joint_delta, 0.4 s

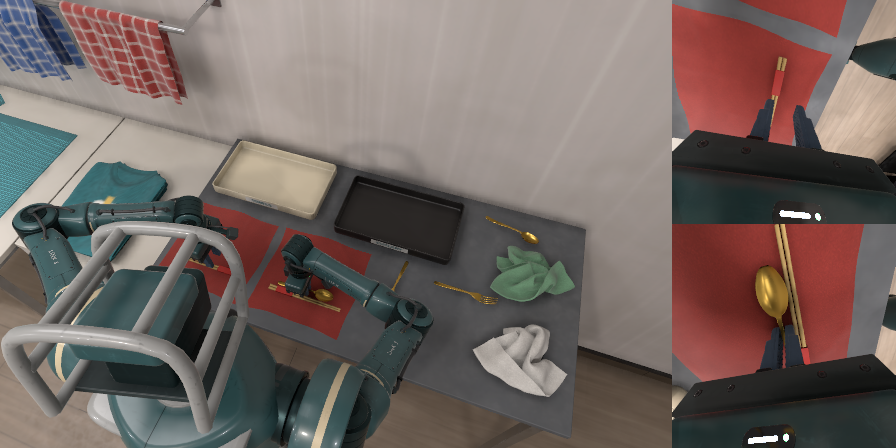R joints 58 15 -80 97 -120 95 168, 395 -5 18, 0 0 -100, -100 1 0, 6. L joints 83 63 -95 124 81 -83 -28, 366 242 102, 0 0 -100, -100 1 0, 28. Torso joints 445. Base. Camera -62 -287 1122, 52 21 -83, 34 -94 -3

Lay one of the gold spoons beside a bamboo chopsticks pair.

R500496498496499504505515 B500500500
